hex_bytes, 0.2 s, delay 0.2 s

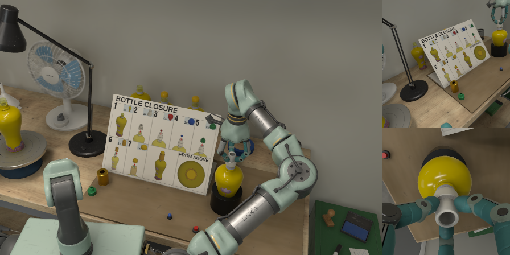R 175 776 908, 3 100 4, 87 -4 50, 19, tips 0 -17 146, 15 9 146, -15 9 145. L -545 661 768, 78 7 62, 60 -32 -73, 142, tips 0 82 147, 71 -41 147, -71 -41 147. Base. Camera 1016, 3 59 81, 100 -6 0

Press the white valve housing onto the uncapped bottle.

80580F77E800800800F7F8008008008008008008008008008017F880D800800800000800800800800800800800800800800800800
